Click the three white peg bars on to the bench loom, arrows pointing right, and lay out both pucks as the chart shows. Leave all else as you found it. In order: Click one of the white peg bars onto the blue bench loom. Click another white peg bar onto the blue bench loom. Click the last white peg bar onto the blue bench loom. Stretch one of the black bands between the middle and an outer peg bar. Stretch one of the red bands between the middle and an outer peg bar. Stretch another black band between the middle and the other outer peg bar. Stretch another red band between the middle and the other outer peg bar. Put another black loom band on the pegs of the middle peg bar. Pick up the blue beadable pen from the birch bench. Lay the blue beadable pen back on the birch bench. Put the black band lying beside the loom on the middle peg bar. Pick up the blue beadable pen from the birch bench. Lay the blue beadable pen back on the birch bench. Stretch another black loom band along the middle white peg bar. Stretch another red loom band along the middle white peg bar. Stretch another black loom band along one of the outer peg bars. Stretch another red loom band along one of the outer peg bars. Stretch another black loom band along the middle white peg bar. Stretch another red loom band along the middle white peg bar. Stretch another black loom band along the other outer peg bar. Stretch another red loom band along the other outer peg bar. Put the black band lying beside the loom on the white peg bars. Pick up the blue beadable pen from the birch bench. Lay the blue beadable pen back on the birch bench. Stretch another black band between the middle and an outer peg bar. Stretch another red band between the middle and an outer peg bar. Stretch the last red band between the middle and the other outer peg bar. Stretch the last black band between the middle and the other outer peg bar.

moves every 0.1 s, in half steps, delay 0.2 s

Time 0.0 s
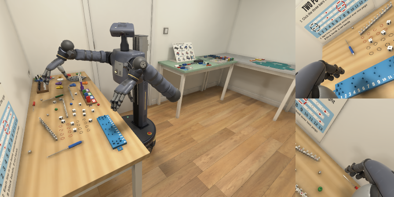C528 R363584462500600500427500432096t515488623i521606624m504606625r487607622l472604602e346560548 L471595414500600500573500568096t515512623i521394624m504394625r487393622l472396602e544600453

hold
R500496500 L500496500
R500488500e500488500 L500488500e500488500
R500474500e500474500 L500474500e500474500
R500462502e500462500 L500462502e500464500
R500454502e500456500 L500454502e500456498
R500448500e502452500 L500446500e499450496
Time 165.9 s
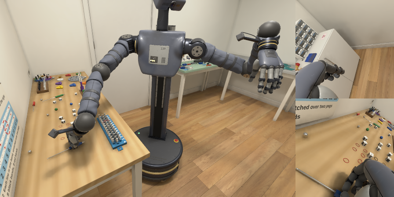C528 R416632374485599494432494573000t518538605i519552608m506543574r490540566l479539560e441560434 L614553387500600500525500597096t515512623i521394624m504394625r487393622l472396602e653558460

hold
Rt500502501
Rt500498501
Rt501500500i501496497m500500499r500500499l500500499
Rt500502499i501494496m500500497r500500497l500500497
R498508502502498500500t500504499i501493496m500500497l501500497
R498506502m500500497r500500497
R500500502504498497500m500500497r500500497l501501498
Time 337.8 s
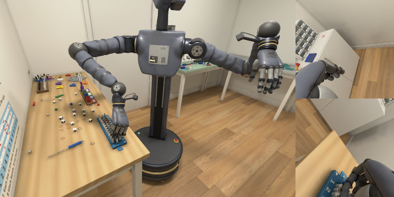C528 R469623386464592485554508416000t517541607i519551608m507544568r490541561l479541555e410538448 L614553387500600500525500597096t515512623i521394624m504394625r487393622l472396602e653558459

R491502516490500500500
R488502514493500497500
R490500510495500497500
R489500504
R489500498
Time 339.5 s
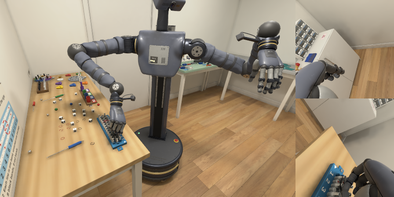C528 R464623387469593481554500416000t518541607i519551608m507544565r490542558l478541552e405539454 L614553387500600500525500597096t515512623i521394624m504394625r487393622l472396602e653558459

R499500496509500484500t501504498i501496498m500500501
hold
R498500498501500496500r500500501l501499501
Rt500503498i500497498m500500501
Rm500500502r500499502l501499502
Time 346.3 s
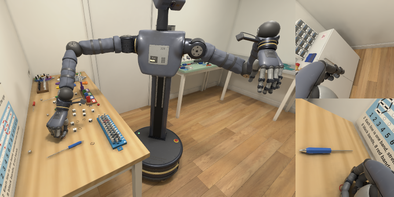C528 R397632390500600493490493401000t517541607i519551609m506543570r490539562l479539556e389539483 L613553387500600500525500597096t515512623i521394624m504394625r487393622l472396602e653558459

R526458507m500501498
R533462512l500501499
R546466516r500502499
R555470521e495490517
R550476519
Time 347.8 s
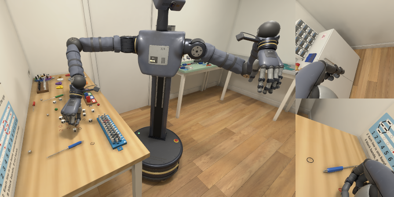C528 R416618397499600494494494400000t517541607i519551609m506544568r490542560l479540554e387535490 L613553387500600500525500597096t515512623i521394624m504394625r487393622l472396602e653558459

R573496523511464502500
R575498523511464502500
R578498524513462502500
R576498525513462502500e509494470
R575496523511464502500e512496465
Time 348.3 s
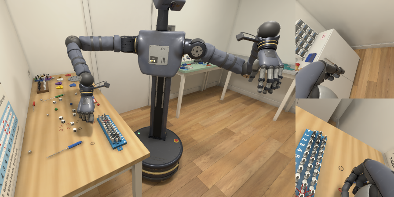C528 R436617404497600504528505404000t517541607i519551609m506544568r490542560l479540554e389532484 L614553387500600500525500597096t515512623i521394624m504394625r487393622l472396602e653558459

R571498524511466502500e513488461
R554506519509474502500e514490463
R537518512506482501500e511502472
R518526507e507510482
R505524503e503514493
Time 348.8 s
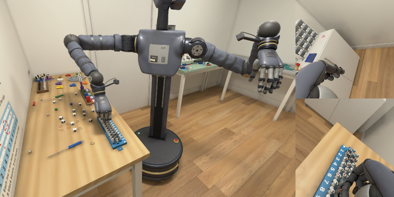C528 R452619410492599511552513416000t517541607i519551609m506544568r490542560l479540554e392531475 L614553387500600500525500597096t515512623i521394624m504394625r487393622l472396602e653558460

R495518505500500500500e500510500
R494514509
R494506509
R494506511
R496502511497500505500
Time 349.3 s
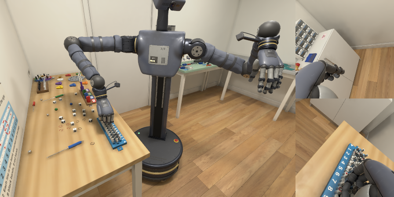C528 R451623411492599511553514417000t517541607i519551609m506544568r490542560l479540554e392533475 L614553387500600500525500597096t515512623i521394624m504394625r487393622l472396602e653558459

R498502511492498512500
R500502510487498517500
R501502508483498519500
R503502506482496522500
R503502506482496524500t501503498
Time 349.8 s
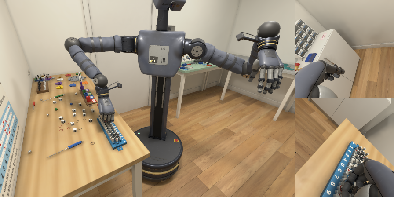C528 R451623413482598502553512416000t517541607i519551609m506544568r490542560l479540554e391535477 L614553387500600500525500597096t515512623i521394624m504394625r487393622l472396602e653558459

R503502506482498524500
R503502506484498521500t501504498
R501500506483498517500
R499500508484498513500
R494500513485498507500
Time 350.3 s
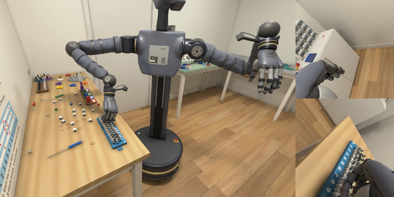C528 R451623414464592486553509416000t517541607i519551609m506544568r490542560l479540554e391541477 L614553387500600500525500597096t515512623i521394624m504394625r487393622l472396602e653558459

R491500518488498500500
R489502516491500496500
R490502510
R491500504498500498500e496494511
R489500498
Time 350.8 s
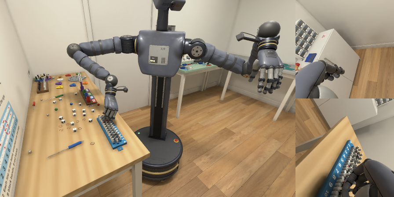C528 R449623417463590477554501416000t517542607i519552609m506544568r490542560l479540554e389543483 L614553387500600500525500597096t515512623i521394624m504394625r487393622l472396602e653558459

R491500496
R493500495
R493502497
R496502499
hold
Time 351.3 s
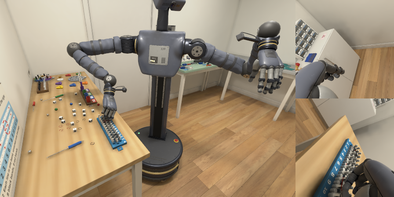C528 R447623416463590477554500416000t517542607i519552609m506544568r490542560l479540554e389542484 L614553387500600500525500597096t515512623i521394624m504394625r487393622l472396602e653558459

hold
R496502499t501505497i501495496m500500499
R493502495502500498500m500500498r499500499l500501499
R492502491505500493500m500500497r499501498l500501498
R492502489508500486500
R494504489512500479500r500501498
R499502492516500475500m500500499
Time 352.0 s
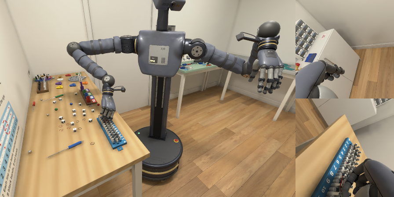C528 R446623415468592480554500416000t517542607i519552608m506544565r490542558l478541553e389541485 L614553387500600500525500597096t515512623i521394624m504394625r487393622l472396602e653558459

R501500496514500479500
R499500496509500484500i501495498l500500499
R500500498504500491500
hold
R500502500t501503498i501497498
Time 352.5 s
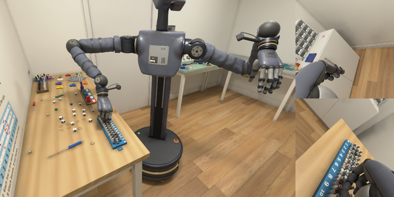C528 R446623414483598489554500416000t517541607i519551608m506544564r490543557l478541551e388537486 L614553387500600500525500597096t515512623i521394624m504394625r487393622l472396602e653558459

Ri501498498m500500501r500499501l501500501
Rt500502498m500500502r500499502
Rt501500499i500500499m500500504l501499502
Rt500496500i499504500m500500506r500500504l501499505
Rt500494500i498507500m500499508r500499504l500499504
Ri499506501m500500506
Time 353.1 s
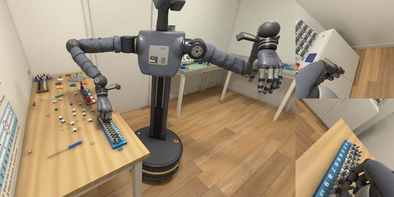C528 R446624414483598489554500416000t517541606i520552607m506544567r490542559l479540553e388537486 L614553387500600500525500597096t515512623i521394624m504394625r487393622l472396602e653558459

Rm500500502r500500502l500500502
Rm500500501r500500502
Rt500500501r500500502l500500502
Ri499501501r500500502
R502498498r500500502l500500501
R502494498r500499502l501499501
R500486500500502500500t501503498i501498498m500500499r500499500l501500500
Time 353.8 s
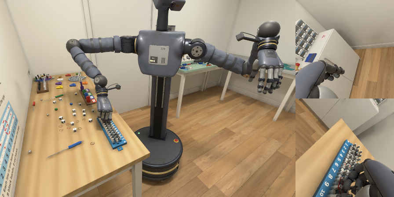C528 R447624414483598489554500416000t517535606i518558608m506543574r490541565l478540559e388537486 L614553387500600500525500597096t515512623i521394624m504394625r487393622l472396602e653558459

R497480505500504498500t500501500i500500499m500500501r500499500l500500501
R483482509499514496500
R466488516499524494500i500500501m500500501
R451494523499530492500
R444496525499534492500
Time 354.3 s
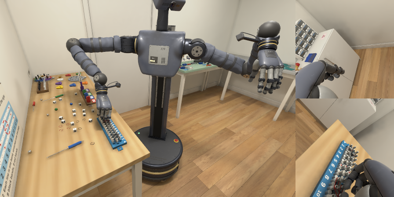C528 R445620415484598490548499412000t517537606i518558607m506543575r490540566l478539560e387537491 L614553387500600500525500597096t515512623i521394624m504394625r487393622l472396602e653558459

R442498527499538492500
R442498527498538490500
R440498525498538490500
R440500525499538492500
R440506527499538492500
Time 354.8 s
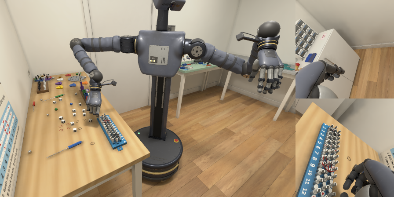C528 R430619422490599493517495402000t517537607i519558608m506543575r490540566l478539560e385538508 L614553387500600500525500597096t515512623i521394624m504394625r487393622l472396602e653558459

R442516527498536490500
R442532525497536492500
R445544524499536492500
R459542520499528494500
R472532513499518496500
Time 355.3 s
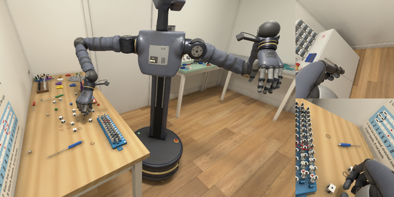C528 R414624429496600494482493402000t517537607i519558608m506543575r490540566l478539560e386538518 L614553387500600500525500597096t515512623i521394624m504394625r487393622l472396602e653558459

R485516507500510498500
R496504503
hold
hold
R500506498
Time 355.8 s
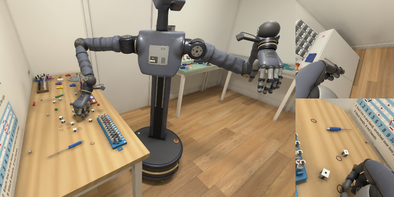C528 R409629431498600494470493405000t517537607i519558608m506543575r490540566l478539560e386539518 L614553387500600500525500597096t515512623i521394624m504394625r487393622l472396602e653558459

R498510498
R498516498500498500500
R500518498
R500518498
R500514498e497500486
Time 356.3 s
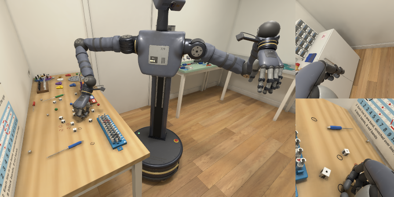C528 R409632431498600494471493405000t517537607i519558608m506543575r490540566l478539560e386539516 L614553387500600500525500597096t515512623i521394624m504394625r487393622l472396602e653558459

R500510500e498496488
R500506498
hold
hold
Rt501499501
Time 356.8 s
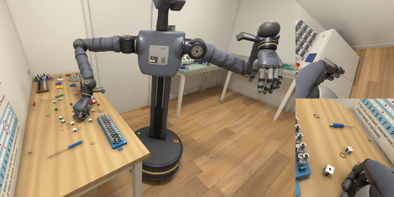C528 R409634431498600493471493405000t517537606i519558608m506543575r490540566l478539560e386539514 L614553387500600500525500597096t515512623i521394624m504394625r487393622l472396602e653558459

Ri499500500
hold
R500502500
Rt500502501i500496500
Rt500503500
Ri500495500
Rt500503500i500496500
Rt500503501i500496500
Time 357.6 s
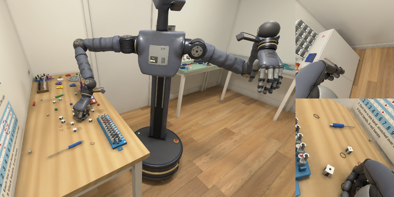C528 R409634431498600494471493405000t517539606i519553608m506543575r490540566l478539560e386539514 L614553387500600500525500597096t515512623i521394624m504394625r487393622l472396602e653558459

Ri500496499
Rt501504500i501496499
Ri501495499
Rt501504500
Rt500502498i500498498m500500499l501500499
Rt501505497i501495497m500500497r500500498l501500497
Rr500500497
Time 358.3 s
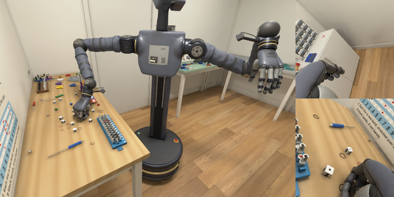C528 R409634430498600493471493405000t517541607i519551608m507543574r490540565l479539559e386539514 L614553387500600500525500597096t515512623i521394624m504394625r487393622l472396602e653558459

Ri501495497m500500497r500500497
Rm500500497r500500497l500500498
Rm500500497r500500497l500500498
Rm500500497r500500497l500500498
Rm500500497r500501497l501501498
R500502502m500500497l501501498
R500500502l500501498
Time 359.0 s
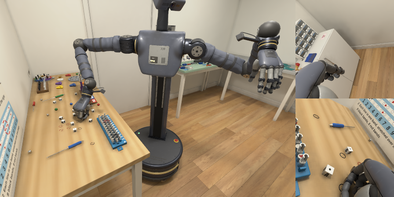C528 R409634431498600493471493405000t518541607i520551608m507543568r490540560l479540555e386539514 L614553387500600500525500597096t515512623i521394624m504394625r487393622l472396602e653558459

R500494500t500504498m500501499r499501499
R504486497i500496498
R507478495r500501500l500500501
R514470489m500500501r500501501
R521464482
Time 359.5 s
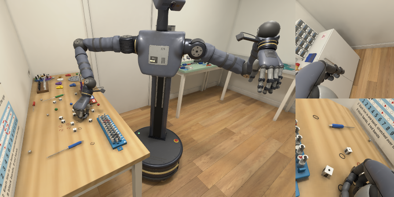C528 R409632430498600494471493405000t517541607i519551608m507544566r490541558l478541553e386539515 L613553387500600500525500597096t515512623i521394624m504394625r487393622l472396602e653558459

R526464475
R531466470m500500501
R540472462
R547478457
R553480456
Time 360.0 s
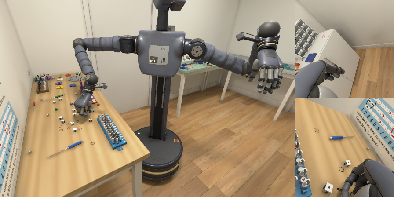C528 R416623424498600494471493405000t517541607i519551608m507544567r490542559l478541554e385538509 L614553387500600500525500597096t515512623i521394624m504394625r487393622l472396602e653558459

R551482456
R542486464r500500501
R529488472e504494457
R514494485
R503498495
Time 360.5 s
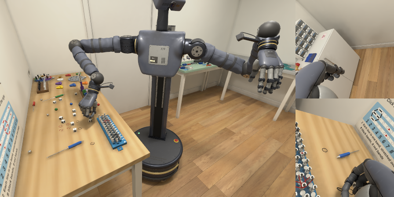C528 R428619414498600494471493405000t517541607i519551608m507544567r490542560l478541554e386539494 L614553387500600500525500597096t515512623i521394624m504394625r487393622l472396602e653558459

hold
hold
R512500490500492500500
R528500475500482500500
R543498460502472502500
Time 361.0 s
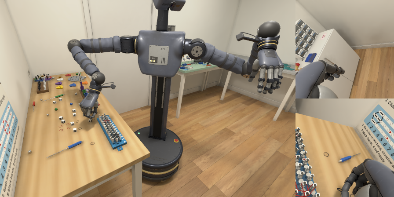C528 R429618412498600494471493404000t517541607i519551608m507544567r490542560l478541554e387538492 L613553387500600500525500597096t515512623i521394624m504394625r487393622l472396602e653558459

R552496450504464501500
R559496444504462499500
R559496444504462499500e522480431
R559496444502460502500
R559496443502460502500
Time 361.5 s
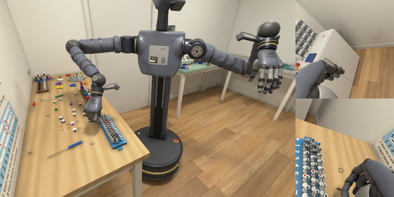C528 R442618401499600496500496400000t517541607i519551608m507544567r490542560l478541554e391536477 L614553387500600500525500597096t515512623i521394624m504394625r487393622l472396602e653558459

R559498444504462499500
R559496444504462499500
R559496444504460499500
R555498447504462501500e551478434
R547504457502468502500e542498450
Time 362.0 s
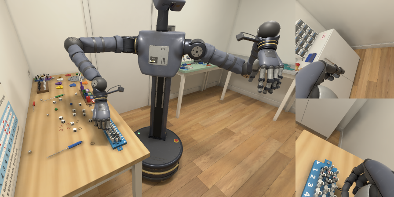C528 R458617386499600499535500406000t517541607i519551608m507544567r490542560l478541554e402530458 L613553387500600500525500597096t515512623i521394624m504394625r487393622l472396602e653558459

R535514469502478500500e527516469
R518522485500488498500e512526486
R504526497e502528498
R495522505e496520503
R494514509e495510505
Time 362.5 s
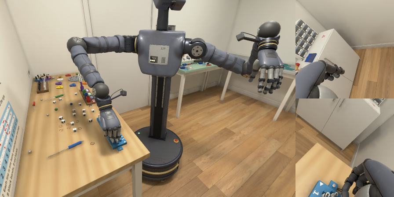C528 R468620377499600501554501416000t517541607i519551608m507544567r490542560l478541554e409533449 L614553387500600500525500597096t515512623i521394624m504394625r487393622l472396602e653558460

R496508511e495502507
R496504511e493504507
R496502511499500504500
R498502513496500509500
R502500510491500516500
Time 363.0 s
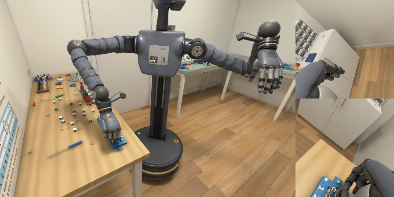C528 R466623380499600501554501416000t517541607i519551608m507544567r490542560l478541554e407535451 L614553387500600500525500597096t515512623i521394624m504394625r487393622l472396602e653558459

R503500508488498523500
R503500506486498525500
R505500505486500525500
R505500505484500525500
R503500506484500525500
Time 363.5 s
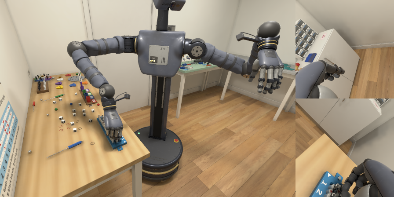C528 R466623381484598492555503416000t517541607i519551608m507544567r490542560l478541554e407537451 L614553387500600500525500597096t515512623i521394624m504394625r487393622l472396602e653558459

R501500508486500523500
R499500508487500519500
R496502513492498510500e498504502
R493500516494498503500e492502510
R488500514496500501500e490504512
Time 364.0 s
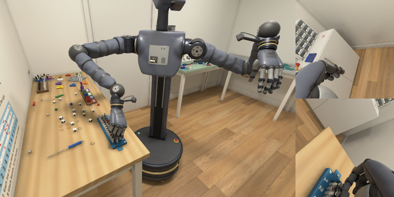C528 R466623383463591479554502416000t517541607i519551608m507544567r490542560l478541554e409541450 L614553387500600500525500597096t515512623i521394624m504394625r487393622l472396602e653558459

R488502510498500498500e486502515
R491500504
R489500498
R491500496
R491500498
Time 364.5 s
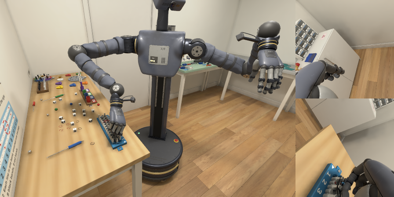C528 R464623385464590476555500416000t517541607i519551608m507544567r490542560l478541554e406541453 L614553387500600500525500597096t515512623i521394624m504394625r487393622l472396602e653558459

R494502499
hold
hold
R496502499t501504498i501495497
R493502495t501505498m500500499r500500499
R493502493503502493500t501505497m500500498r500500498l500500499
